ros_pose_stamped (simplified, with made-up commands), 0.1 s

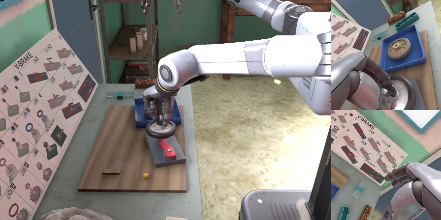R 575 -193 332, 0 0 -100, 100 0 0, 96, tips 17 -13 122, 29 106 123, 6 107 125, -18 107 121. L 568 152 97, 1 1 -100, -56 83 1, 19, tips 17 -27 123, 25 -63 125, 6 -63 124, -14 -42 57. Camera 522 952 581, 4 -87 -49, -100 -3 -1
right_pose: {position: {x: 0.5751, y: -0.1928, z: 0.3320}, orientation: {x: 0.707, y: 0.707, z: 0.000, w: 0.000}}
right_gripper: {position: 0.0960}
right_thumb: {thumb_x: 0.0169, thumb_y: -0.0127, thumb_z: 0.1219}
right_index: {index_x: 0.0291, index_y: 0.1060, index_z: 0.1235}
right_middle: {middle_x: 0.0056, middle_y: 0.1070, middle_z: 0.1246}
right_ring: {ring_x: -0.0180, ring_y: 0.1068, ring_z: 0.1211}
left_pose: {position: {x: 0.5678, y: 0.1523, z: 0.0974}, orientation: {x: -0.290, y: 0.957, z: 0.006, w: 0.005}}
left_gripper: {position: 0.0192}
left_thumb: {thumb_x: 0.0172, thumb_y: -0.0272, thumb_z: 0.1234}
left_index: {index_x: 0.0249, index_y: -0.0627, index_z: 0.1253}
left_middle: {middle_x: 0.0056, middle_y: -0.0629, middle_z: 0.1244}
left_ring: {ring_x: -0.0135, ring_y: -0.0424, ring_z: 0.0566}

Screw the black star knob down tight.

right_pose: {position: {x: 0.5755, y: -0.1926, z: 0.3318}, orientation: {x: 0.707, y: 0.707, z: 0.000, w: 0.000}}
left_pose: {position: {x: 0.5677, y: 0.1534, z: 0.0968}, orientation: {x: -0.109, y: 0.994, z: 0.004, w: 0.001}}
left_gripper: {position: 0.0045}
left_thumb: {thumb_x: 0.0181, thumb_y: -0.0406, thumb_z: 0.1199}
left_index: {index_x: 0.0239, index_y: -0.0536, index_z: 0.1227}
left_middle: {middle_x: 0.0056, middle_y: -0.0577, middle_z: 0.1225}
left_ring: {ring_x: -0.0133, ring_y: -0.0420, ring_z: 0.0567}
